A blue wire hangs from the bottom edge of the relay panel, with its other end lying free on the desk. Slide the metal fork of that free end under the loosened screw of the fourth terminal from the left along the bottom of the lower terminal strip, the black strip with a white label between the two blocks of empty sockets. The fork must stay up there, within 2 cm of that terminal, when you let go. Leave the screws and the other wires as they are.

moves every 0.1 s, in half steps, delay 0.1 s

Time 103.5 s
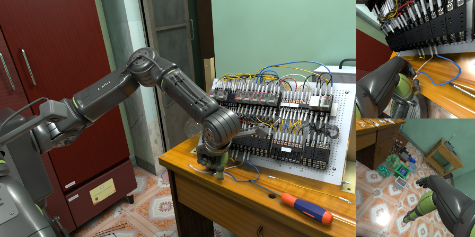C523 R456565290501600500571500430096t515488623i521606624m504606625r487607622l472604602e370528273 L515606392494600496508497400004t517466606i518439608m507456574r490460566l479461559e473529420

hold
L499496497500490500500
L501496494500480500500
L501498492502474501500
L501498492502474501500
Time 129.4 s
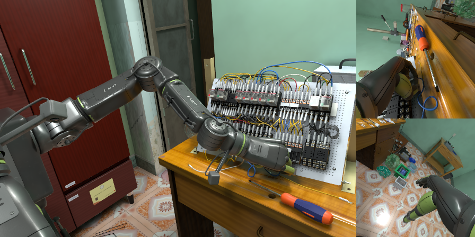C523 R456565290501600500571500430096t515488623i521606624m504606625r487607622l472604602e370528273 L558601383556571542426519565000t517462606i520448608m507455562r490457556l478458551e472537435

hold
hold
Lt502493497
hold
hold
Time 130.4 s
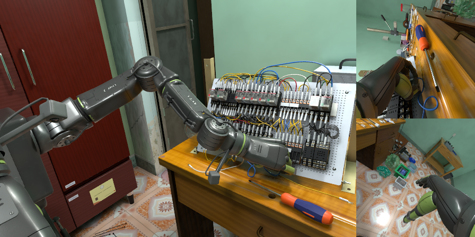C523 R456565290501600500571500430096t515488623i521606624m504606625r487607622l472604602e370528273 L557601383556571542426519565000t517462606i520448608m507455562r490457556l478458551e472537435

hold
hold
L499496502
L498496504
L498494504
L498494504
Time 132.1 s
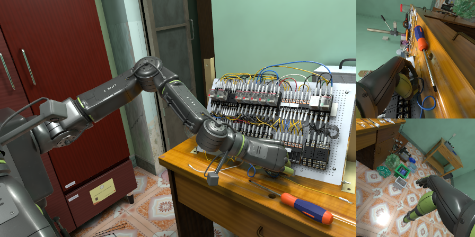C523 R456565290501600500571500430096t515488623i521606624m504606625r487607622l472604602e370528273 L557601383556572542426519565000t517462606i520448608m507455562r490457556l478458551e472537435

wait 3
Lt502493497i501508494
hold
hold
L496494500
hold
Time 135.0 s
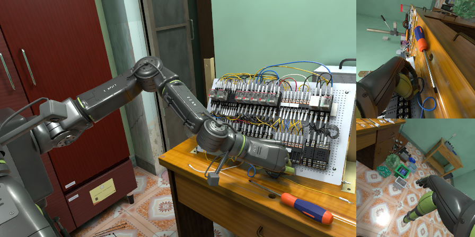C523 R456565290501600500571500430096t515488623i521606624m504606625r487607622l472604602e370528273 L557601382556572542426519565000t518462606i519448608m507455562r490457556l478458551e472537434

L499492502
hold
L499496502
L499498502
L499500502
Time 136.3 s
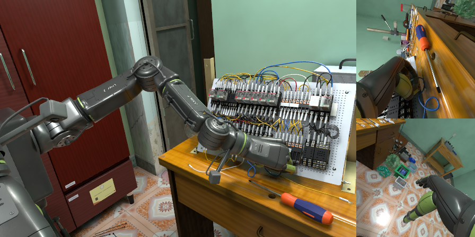C523 R456565290501600500571500430096t515488623i521606624m504606625r487607622l472604602e370528273 L558600383556572542426519565000t518462606i519448608m507455562r490457556l478458551e472537434

hold
hold
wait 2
L500496500
hold
L499494502
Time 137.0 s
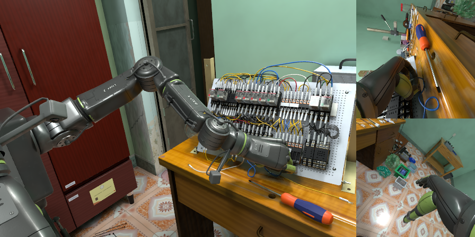C523 R456565290501600500571500430096t515488623i521606624m504606625r487607622l472604602e370528273 L558600383556571542426519565000t518462606i519448608m507455562r490457556l478458551e472537434

hold
L499494502
hold
hold
hold
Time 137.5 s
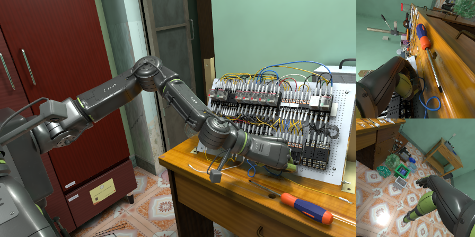C523 R456565290501600500571500430096t515488623i521606624m504606625r487607622l472604602e370528273 L559600384555572542426519565000t518462607i519448608m507455562r490457556l478458551e472536435

hold
L497494501
hold
hold
L497496501
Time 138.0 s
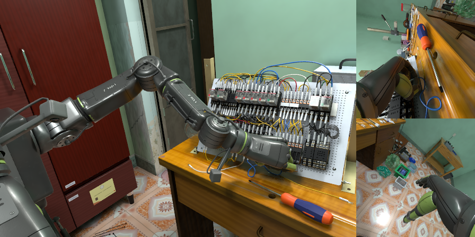C523 R456565290501600500571500430096t515488623i521606624m504606625r487607622l472604602e370528273 L559600384556571542426519565000t519462607i519448608m507455562r490457556l478458551e472536435

hold
hold
hold
L499494502
Lt500494497i502509493
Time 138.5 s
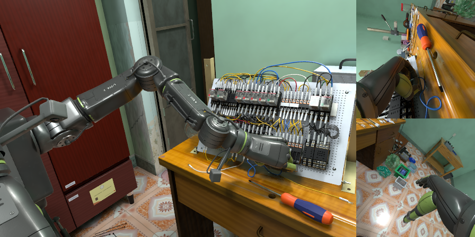C523 R456565290501600500571500430096t515488623i521606624m504606625r487607622l472604602e370528273 L558600384555572542426518565000t519462607i519448608m507455562r490457556l478458551e472536435

L499492502
L499492502
hold
hold
hold
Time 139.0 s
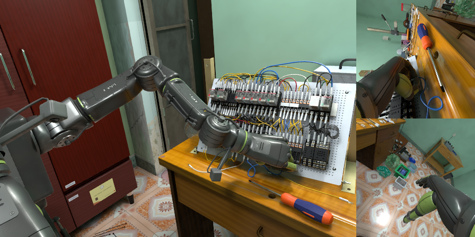C523 R456565290501600500571500430096t515488623i521606624m504606625r487607622l472604602e370528273 L559599384555572542426518565000t519463607i519448608m507455562r490457556l478458551e472536435

hold
hold
L497494501
L498492499
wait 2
Lt499491495i501507496
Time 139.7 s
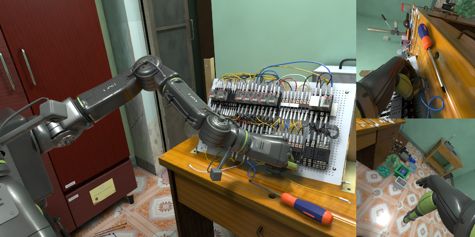C523 R456565290501600500571500430096t515488623i521606624m504606625r487607622l472604602e370528273 L559599384556571543426519565000t519463607i519448608m507455562r490457556l478458551e472536435

hold
hold
hold
hold
L497496501
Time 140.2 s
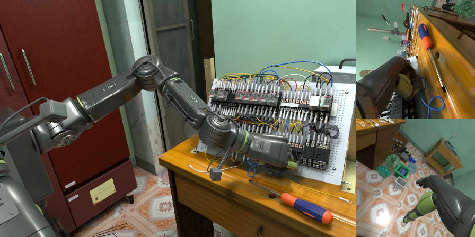C523 R456565290501600500571500430096t515488623i521606624m504606625r487607622l472604602e370528273 L559599384556571543426519565000t518462607i519448608m507455562r490457556l478458551e472536435

hold
L499496502
hold
hold
hold
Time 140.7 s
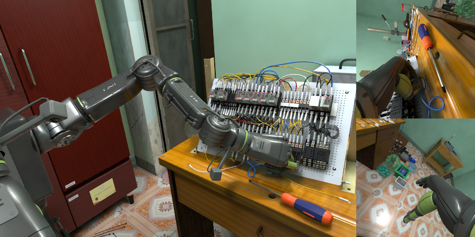C523 R456565290501600500571500430096t515488623i521606624m504606625r487607622l472604602e370528273 L559599384556571542426519565000t518462607i519448608m507455562r490457556l478458551e472536435

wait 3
L497496501t500493496i501506496
Lt500495497i501505497
L497496501
Lt500496498i501504498m500500501
Lm500500502r500500501l501500501
Lt500497498i501503498r500501502
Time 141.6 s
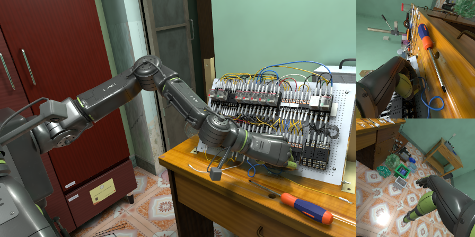C523 R456565290501600500571500430096t515488623i521606624m504606625r487607622l472604602e370528273 L559598384556571543426519565000t519462607i519448608m507455563r490457556l478458551e472536435

Lt499497498m500500502l501501502
Lm500500502r500501502
Lt499498499i500502499
Lt500499500i500501500m500500499r500500499l500499500
Lt500501500i500499500l500499499
Lt501504500i500497500
Lt500506501i499494500
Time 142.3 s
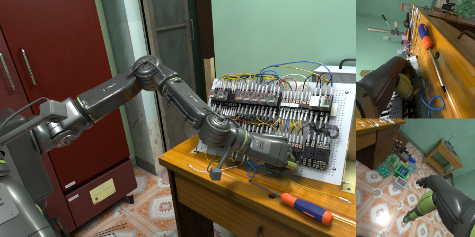C523 R456565290501600500571500430096t515488623i521606624m504606625r487607622l472604602e370528273 L559598384556571543426519565000t519463607i520447608m507455564r490458557l478458552e472536435

Lt500506500i499493500m500501504r500500503l501502502
Lt499503500m500500506r500501504l500501503
Lt499499500i499497500m500500506l500500504
Lt499498500m499500506l500501503
Lr500500502l500500502
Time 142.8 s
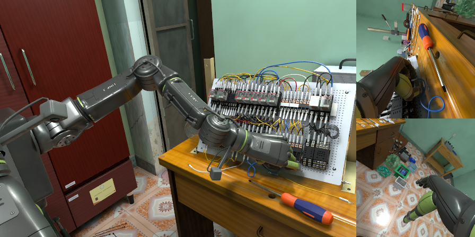C523 R456565290501600500571500430096t515488623i521606624m504606625r487607622l472604602e370528273 L559598384555572542426519565005t518468607i518440608m507456570r490459561l478459555e472536435

Lr500500502l500500502
Lm500500502r500500502l500500502
Lr500500502
Lr500500502
Lr500500502
Ll501501501
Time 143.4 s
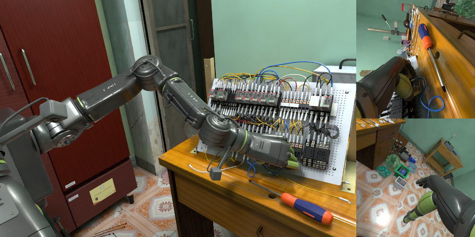C523 R456565290501600500571500430096t515488623i521606624m504606625r487607622l472604602e370528273 L559598384556572542426519565004t518467607i518439608m506457574r490459565l478460559e472536435

Lr500501501
L496496498
L492492494
L486486487
L482476481
L479468478
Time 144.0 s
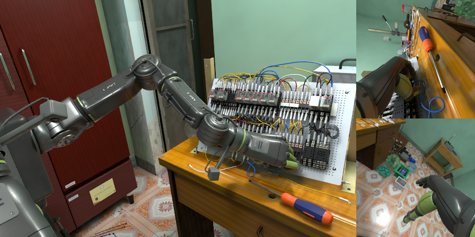C523 R456565290501600500571500430096t515488623i521606624m504606625r487607622l472604602e370528273 L557596381556572542426519565004t518467607i518439608m506457574r490460566l479461559e471534434

L476454476
L476442476
L483442484
L492450494
L496464500
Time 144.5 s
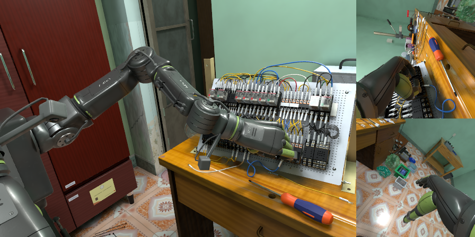C523 R456565290501600500571500430096t515488623i521606624m504606625r487607622l472604602e370528273 L552583376556572542426519565004t518467607i518439608m506457574r490460566l479461559e469528434

L497476501
L498488499
L498492499
hold
hold
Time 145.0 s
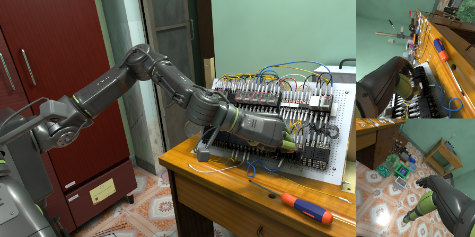C523 R456565290501600500571500430096t515488623i521606624m504606625r487607622l472604602e370528273 L552580376555572542426518565004t518467607i518439608m506457574r490460566l479461559e468527434

L497498501
hold
hold
hold
hold
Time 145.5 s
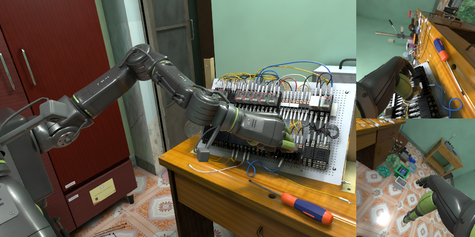C523 R456565290501600500571500430096t515488623i521606624m504606625r487607622l472604602e370528273 L552580377555572542426519565004t518467607i518439608m506457574r490460566l479461559e468527434

hold
hold
